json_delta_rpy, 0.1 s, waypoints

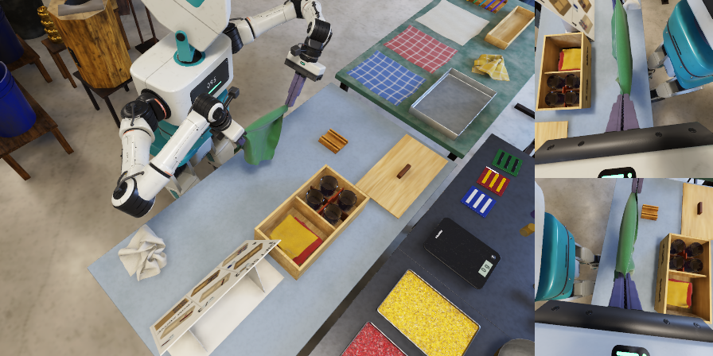R 324 -94 301, 7 42 -91, 98 -20 -2, 2. L 376 147 301, -8 -42 -91, -99 14 2, 2. Base. Camera 758 -686 1211, -26 48 -84, 85 53 4

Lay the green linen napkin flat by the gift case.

{"right": {"position": {"x": -7.9, "y": 2.5, "z": -4.6}, "rotation": {"roll": 0.3, "pitch": -1.0, "yaw": -0.7}, "grip": 0.00}, "left": {"position": {"x": -7.9, "y": 2.8, "z": -5.1}, "rotation": {"roll": -0.2, "pitch": -0.5, "yaw": 1.8}, "grip": 0.01}}
